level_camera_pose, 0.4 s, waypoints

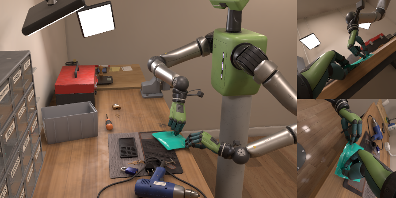R 126 684 1459, -24 95 20, 10 23 -97, 0, tips 15 36 125, 16 59 126, 6 43 75, -10 40 66, -22 40 60. L 177 694 1350, -82 47 33, 43 88 -18, 0, tips 19 -46 121, 23 -58 126, 4 -55 124, -12 -51 122, -28 -53 109. Camera 706, 0 34 94, 100 0 0
R532671615476595520510523403000t500500500i500500500m500500500r500500500l500500500 L544674587418547533543588482000t500500500i500500500m500500500r500500500l500500500

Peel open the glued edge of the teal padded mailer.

R532672614476595520510523403000t500510499i501491499r500500501l501499500 Lt500478488i496519492m500507497
